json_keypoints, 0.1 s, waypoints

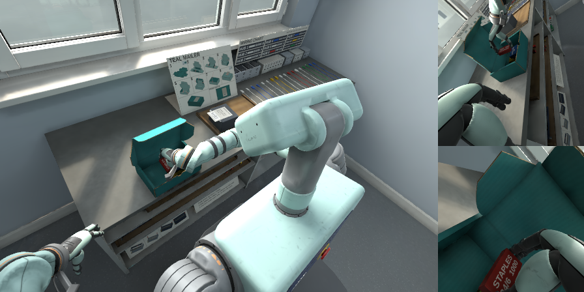R 506 39 817, 16 0 -99, 99 3 16, 60, tips 12 6 105, 17 80 107, 3 78 105. L 333 372 876, 0 0 -100, -64 77 0, 81, tips 13 11 103, 18 -89 104, 3 -89 105. Base. Camera 44 280 1537, 44 -50 -75, -63 -76 14
{"right": {"points": [486.4, 38.6, 935.5, 466.6, 37.4, 810.6, 545.7, 40.0, 823.8], "thumb": [12.5, 6.1, 104.5], "index": [17.4, 79.9, 106.9], "middle": [3.4, 77.7, 105.0]}, "left": {"points": [333.5, 371.8, 996.4, 301.3, 410.3, 876.4, 365.7, 333.0, 876.4], "thumb": [13.2, 10.8, 103.1], "index": [17.5, -89.1, 104.2], "middle": [3.2, -89.4, 104.8]}, "base": [0.0, 0.0, 0.000]}

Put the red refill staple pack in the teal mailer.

{"right": {"points": [522.8, 64.7, 865.2, 490.0, 63.5, 745.2, 555.5, 65.6, 745.2], "thumb": [12.5, 16.1, 104.3], "index": [17.3, 78.3, 107.3], "middle": [3.2, 70.5, 105.1]}, "left": {"points": [333.5, 371.7, 996.4, 301.6, 410.0, 876.3, 365.5, 333.2, 876.4], "thumb": [13.2, 10.9, 103.6], "index": [17.4, -89.1, 104.4], "middle": [3.4, -89.6, 105.7]}, "base": [-0.1, 0.1, 0.000]}
